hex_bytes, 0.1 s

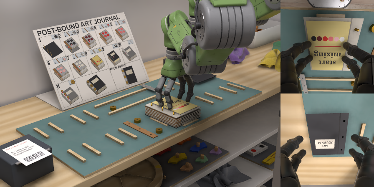R 214 542 1659, 0 100 0, -74 0 -67, 104, tips 18 -60 146, 18 60 146, -18 60 147, -18 -60 146. L 104 563 1300, 0 100 0, -74 0 -67, 67, tips 18 41 146, 18 -42 147, -18 -42 147, -18 44 147. Base. Camera 626, -1 38 92, 100 2 0

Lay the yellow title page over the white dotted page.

8008008008008008002D98008008008008008008008008008008008008008087DB800800800635800800800800800800800800800800800800800800800
